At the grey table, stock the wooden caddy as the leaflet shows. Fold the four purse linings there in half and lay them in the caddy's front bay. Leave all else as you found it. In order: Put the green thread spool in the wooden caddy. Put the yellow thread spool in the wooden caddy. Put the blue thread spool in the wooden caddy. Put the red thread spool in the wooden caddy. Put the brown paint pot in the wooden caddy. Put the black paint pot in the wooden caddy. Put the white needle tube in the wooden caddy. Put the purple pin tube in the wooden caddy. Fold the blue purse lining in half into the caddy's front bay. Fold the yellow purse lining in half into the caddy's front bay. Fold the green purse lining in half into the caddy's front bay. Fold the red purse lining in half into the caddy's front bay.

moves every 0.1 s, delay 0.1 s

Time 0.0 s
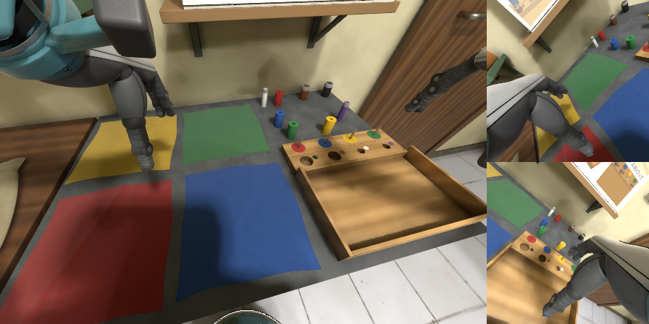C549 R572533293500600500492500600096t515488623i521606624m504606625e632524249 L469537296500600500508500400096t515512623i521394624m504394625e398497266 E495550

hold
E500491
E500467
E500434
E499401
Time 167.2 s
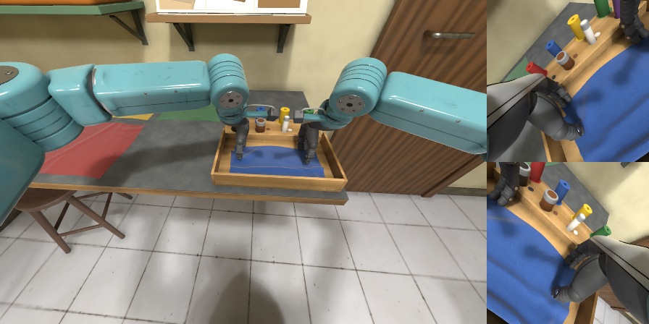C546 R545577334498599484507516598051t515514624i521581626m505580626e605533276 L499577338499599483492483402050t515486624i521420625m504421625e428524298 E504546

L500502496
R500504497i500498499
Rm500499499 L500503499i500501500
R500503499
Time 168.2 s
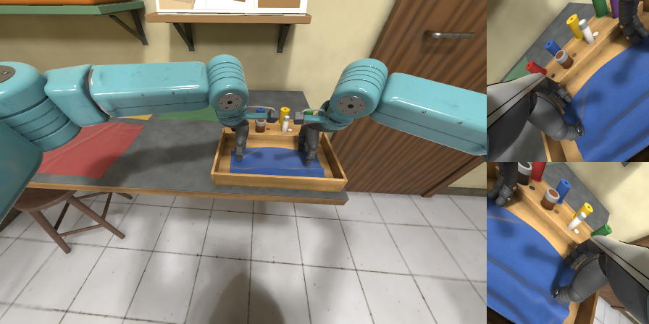C546 R545577333498599483507517598050t515514624i521579625m504579625e605533276 L499577336499599483493483402050t515486624i521421626m504421625e427524298 E504546

R500503498 L499502496
L500503496i500500499
Ri500501500
Rm500499500
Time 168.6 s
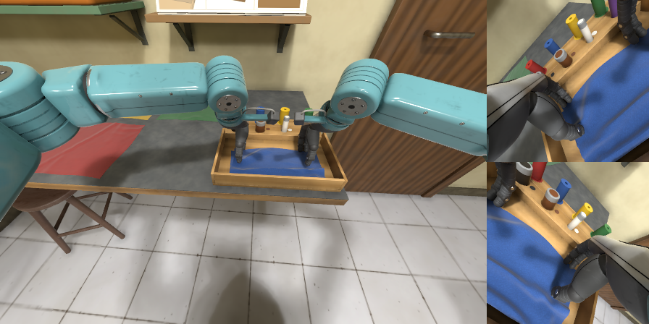C546 R545577332498599484507517598050t515514624i522579626m504580625e605533276 L499577335499599483492483402049t515486624i521421625m504421625e427524298 E504546

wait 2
R500501499i499500500 L499500499i501500501m500499501
R501499499498500500500 L499498500e501494499
R501495499 L500493500
R500489499 L500488500500499501500
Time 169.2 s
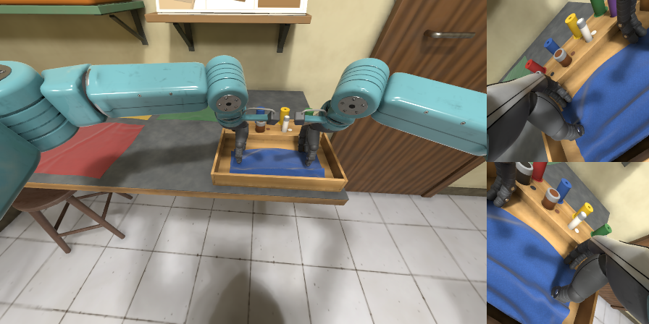C546 R545577332498598482507518598050t515514624i521579626m504579625e605533276 L499577334499598482493482402050t515486624i521421625m504421626e427524297 E504546

R500484500501499499500 L500484500
R500481500502499499500e499487500 L499481501502500500500
R500476499504500500500m500501500 L499476501505500499500i499500500
R500472499507500500500 L499472500507500499500
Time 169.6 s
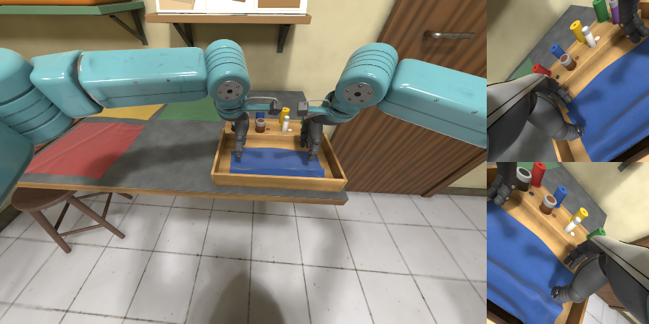C546 R545572332499599483507517598050t515514624i521579626m504579625e605530276 L499572335498598483494483402050t515486624i522421626m504420626e427520297 E504546

R500473499507500500500 L500472500507500500500
R500478499506500499500 L499478500506500500500
R500488500 L499488500
R500496500501500500500
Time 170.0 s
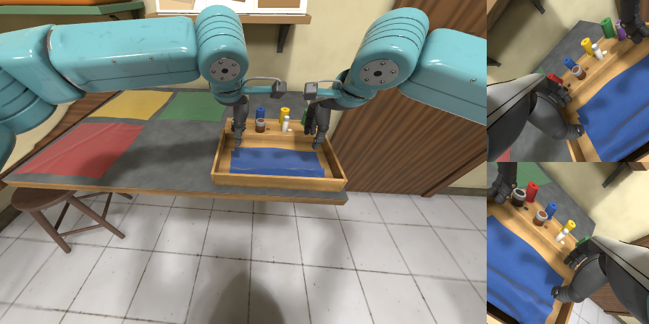C546 R545562332499600491507509599050t515514624i521579626m504580625e606525274 L499561335499600492493492401050t515486624i521421626m504420626e426515296 E504546

hold
hold
L500500500
B500502500
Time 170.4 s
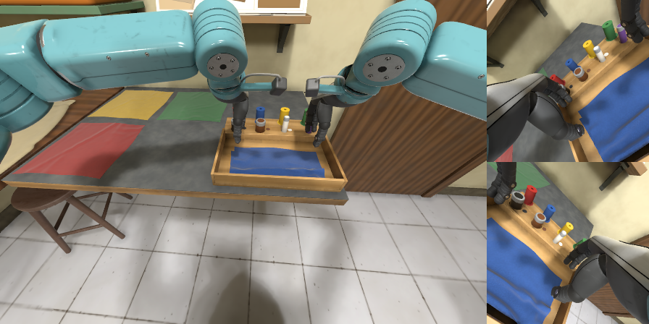C546 R545559332500600493507507600050t515514624i521579626m504580625e606525274 L498559335499600494493494400050t515486624i521421626m504420626e426515295 E504546

B501509500
B502518500
B503527500
B503536500
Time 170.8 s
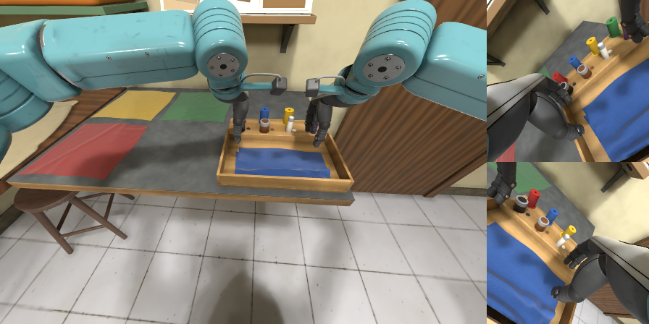C546 R545560332499600493507507600050t515514624i521579626m504580625e606525274 L498559335499600494493494400050t515486624i521421626m504420626e425515295 E504546

B503544500
L499500500 B504551500
B505557500
B506561500
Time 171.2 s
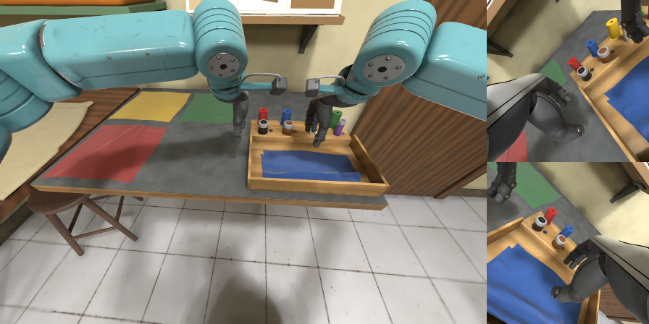C546 R545559332499600493507507600050t515514624i521579626m504580625e606525274 L498559335499600494493494400050t515486624i521421626m504420626e426515295 E504546

B506564500
B505567500
B505568500
B506568500
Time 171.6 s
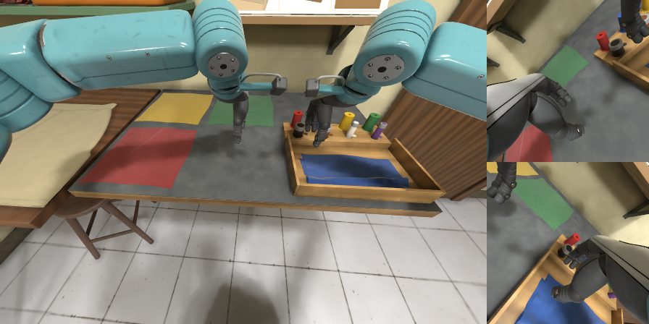C546 R545560332500600493507507600050t515514624i521579626m504580625e610525274 L498559335499600494493494400050t515486624i521421626m504420626e430515295 E504546

B506567500
B505564500
R500500500 B505559501
B505554501
